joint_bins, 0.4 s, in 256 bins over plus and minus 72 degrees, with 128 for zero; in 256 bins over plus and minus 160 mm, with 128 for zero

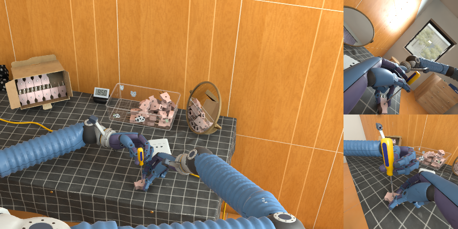R joints 81 66 -95 100 128 -32 -12, 676 -293 627, -31 56 -77, 88 47 -1, 15, tips 16 19 145, 15 61 142, 7 37 68, -9 36 58. L joints 58 6 -58 67 134 -59 -1, 676 -276 726, -81 -59 2, -59 80 -6, 10, tips 13 -28 144, 24 -54 143, 6 -52 142, -9 -36 58. Torso joints 217. Camera -521 -616 1936, 76 15 -64, 22 -97 3

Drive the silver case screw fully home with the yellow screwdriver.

128 128 128 128 128 128 128 0 128 128 128 128 128 128 128 128 128 128 128 128 117 141 126 159 110 179 143 1 128 128 128 128 128 128 128 128 128 128 128 128 128
